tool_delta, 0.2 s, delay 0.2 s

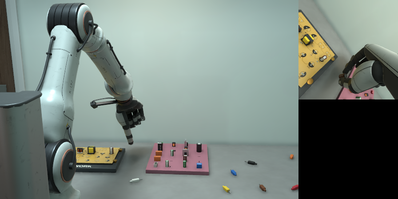R -84 486 1409, 24 97 2, -8 0 100, 0, tips 30 48 178, 31 82 178, 8 57 91, -14 54 83, -30 53 77. Base. Camera 593, -1 23 97, 100 3 0

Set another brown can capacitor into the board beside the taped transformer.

R531510492505500519500t501505498i500496499m500500500r499500500l501500500 B500500500
